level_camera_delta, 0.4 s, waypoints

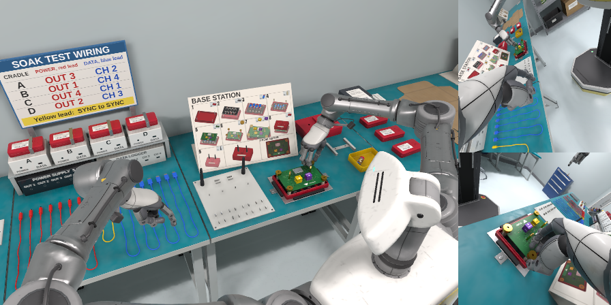R 309 942 1057, 0 100 0, -77 0 -64, 25, tips 15 30 134, 26 71 135, 7 71 135, -11 44 71. L -224 767 598, -12 99 -8, -80 -14 -59, 0, tips 27 -85 102, 31 -119 131, 6 -44 70, -11 -41 63. Base. Camera 998, -1 65 76, 100 1 0

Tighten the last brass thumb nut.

R500502500500500500492t501504500i500495500m500495500r500500500 L499501501500500500500t500500500i500500500m501500499r500501501 B500500500
